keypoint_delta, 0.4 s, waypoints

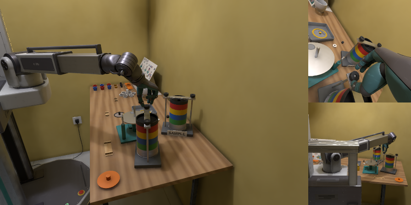R -35 346 781, 0 100 1, 71 0 71, 30, tips 15 25 122, 23 69 123, 6 71 123, -9 31 78, -18 32 70. Base. Camera 1376, 0 40 91, 100 0 0

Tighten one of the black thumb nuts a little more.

R500513500516501516483501484t501508499i500494500m500493500r500500500l500500501 B500500500
